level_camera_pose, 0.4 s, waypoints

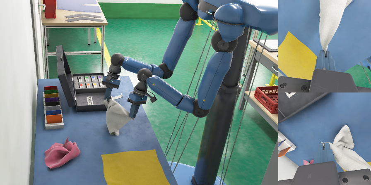R -105 954 1578, -21 96 -19, 98 20 -7, 2. L 42 958 1423, -20 96 -17, 69 27 67, 2. Base. Camera 1102, 4 50 87, 100 -8 0
R474738644479596481598520493002 L510740606480596483569527567002 B500500500

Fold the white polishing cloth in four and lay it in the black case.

R474728645465591477592528472000 L505727597464590478575543550003
